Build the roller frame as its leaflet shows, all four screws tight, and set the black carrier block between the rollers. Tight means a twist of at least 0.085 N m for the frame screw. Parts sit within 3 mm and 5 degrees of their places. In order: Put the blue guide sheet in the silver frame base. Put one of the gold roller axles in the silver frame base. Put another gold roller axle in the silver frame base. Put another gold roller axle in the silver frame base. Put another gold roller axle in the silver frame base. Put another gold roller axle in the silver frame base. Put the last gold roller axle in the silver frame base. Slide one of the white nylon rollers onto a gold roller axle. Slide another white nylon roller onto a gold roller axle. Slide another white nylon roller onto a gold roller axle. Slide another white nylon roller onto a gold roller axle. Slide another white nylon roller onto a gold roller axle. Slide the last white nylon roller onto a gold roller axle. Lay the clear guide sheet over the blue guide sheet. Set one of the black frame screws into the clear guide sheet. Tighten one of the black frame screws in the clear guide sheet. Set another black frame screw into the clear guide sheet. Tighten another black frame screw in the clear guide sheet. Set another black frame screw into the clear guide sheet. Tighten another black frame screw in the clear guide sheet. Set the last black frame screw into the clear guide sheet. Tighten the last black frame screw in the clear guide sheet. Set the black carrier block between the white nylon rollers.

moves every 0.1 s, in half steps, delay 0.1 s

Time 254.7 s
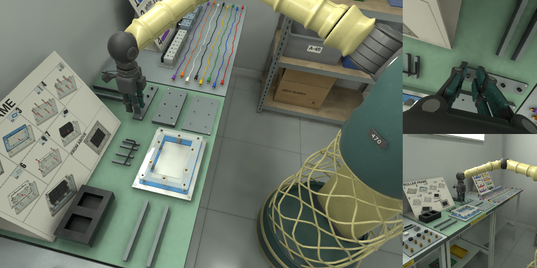C551 R450666412501600500523500597021e535581493

R499518497
R498520499
R500516500
hold
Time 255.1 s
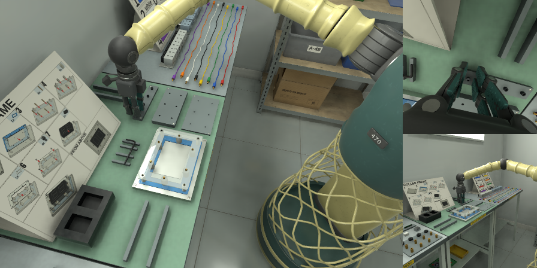C551 R450670412501600500523500597021e534582492

hold
R501498498502500501479
hold
hold
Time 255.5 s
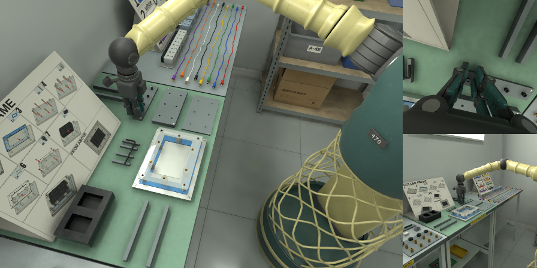C551 R450670412501600500523500597008e534582492

hold
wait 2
R501486498
R501468498
R503442499
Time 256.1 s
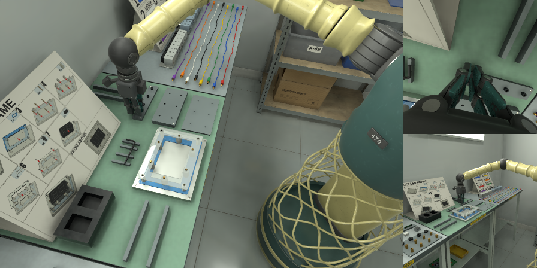C551 R450669412501600500523500597008e534582492

R505424493
R519434467
R536460437500498500500
R547482416500492500500
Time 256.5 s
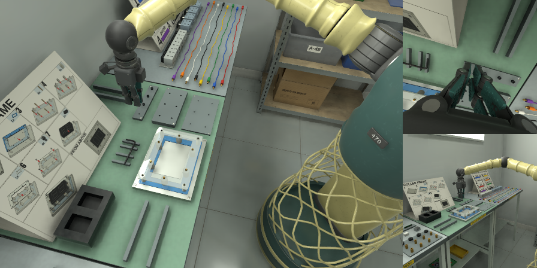C551 R453655407500600500523500597008e535575491

R551494409501484498500
R551500407501474498500e477498462
R552500405498468499500e478496460
R554500406498466499500e478492456
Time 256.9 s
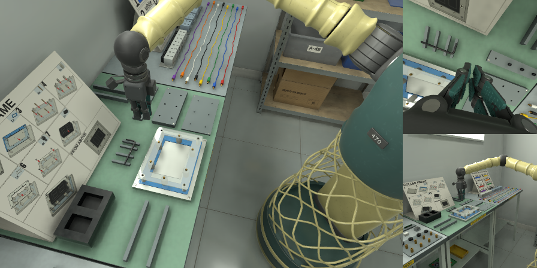C551 R464653387501600501508499600008e530573483

R554498406498466499500
R554500406500466500500
R552500405500464500500
R552500405498464499500
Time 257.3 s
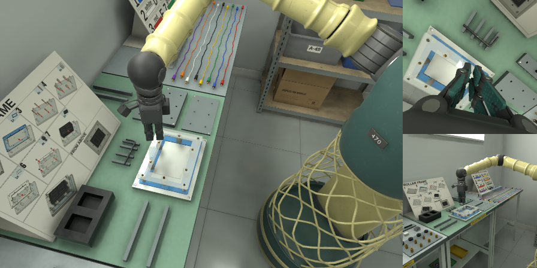C551 R474653368501600501484500599008e527571474

R554500406498466499500
R553500408498466499500
R552500411500466500500
R545502421500466500500
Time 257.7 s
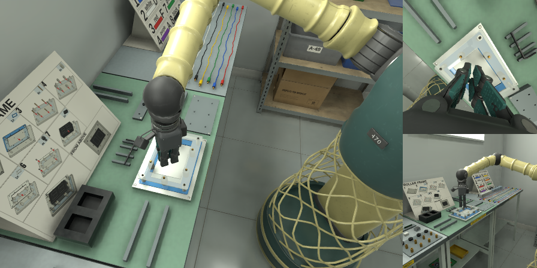C551 R487654345501600500455500589008e520569455

R536506437498466499500
R522516464498472499500
R510522487498480499500
R502514496498490499500
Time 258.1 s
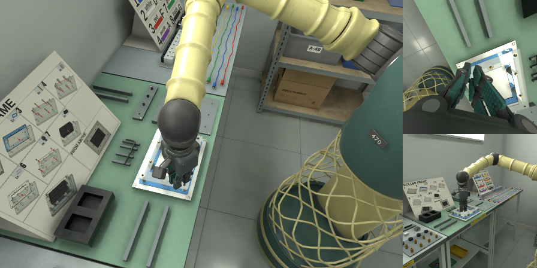C551 R494656333501600500436500577008e518570448

R500504500500496500500
hold
hold
hold
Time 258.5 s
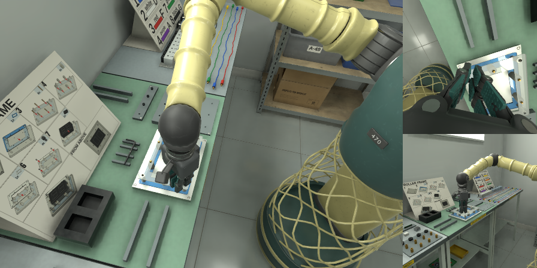C551 R494657333501600500433501575008e518571448

R503504499
R503506497
R503508499
R502510501
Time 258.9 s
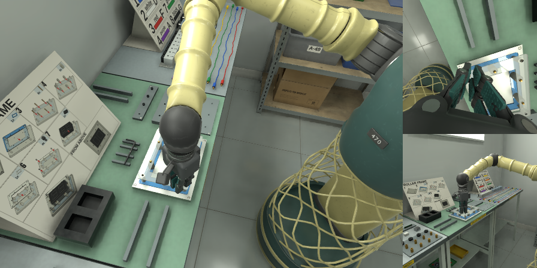C551 R495659333501600500433501575008e518571447

R500512500e498512506
R501510498
hold
hold
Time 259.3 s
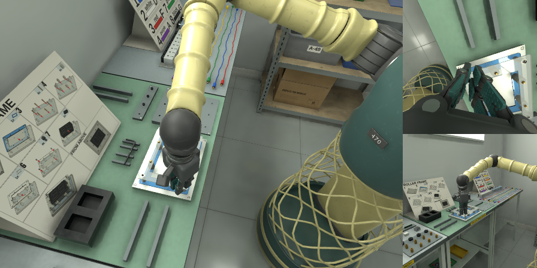C551 R495661333501600500433500575008e517573447

R499500502500526500500
R498502504500556500500
R499502508500580500500
R499502508500594500500
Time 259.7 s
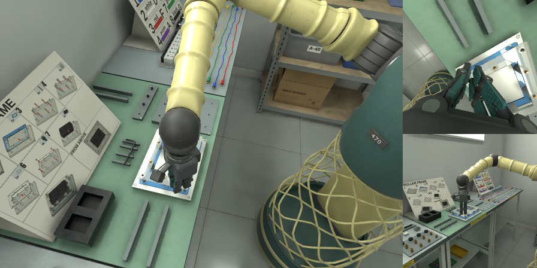C551 R494661334501600500457500590008e518572448

R500502509500600500500
R502502510502602501500
R505502509502602501500
R508502508500602500500
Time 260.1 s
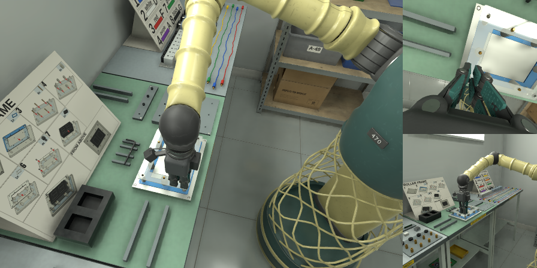C551 R494660336500600500532500595008e519567448

R508502506501602498500
R511502505501600498500e504486500
R512502503500598500500e505484498
R513502501500596500500
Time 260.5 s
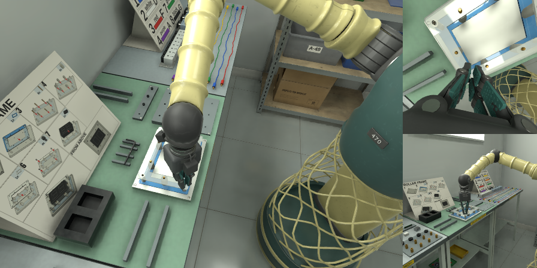C551 R495660338500600500590500545008e521563449

R512502498501596498500
R512502497501598498500
R512502497501598498500
R511502494500598500500
